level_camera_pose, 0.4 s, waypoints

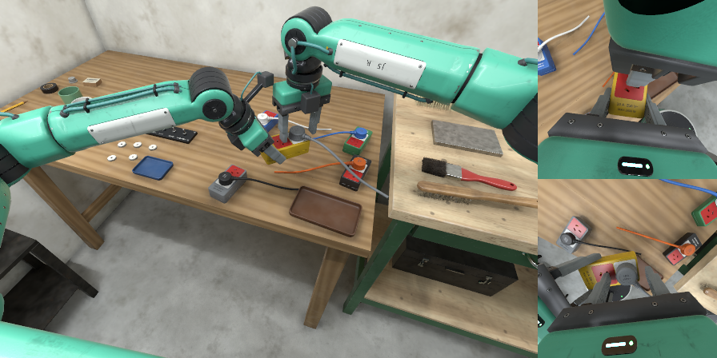R 67 378 501, 1 100 1, 91 -1 41, 64. L 11 412 479, 53 81 24, 41 0 -91, 55. Camera 577, 0 73 68, 100 0 0
R517594375501600501591499541064 L503603370553581524541500409055

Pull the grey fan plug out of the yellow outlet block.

R517594375500600501591499541011 L503603370553581524541500409045
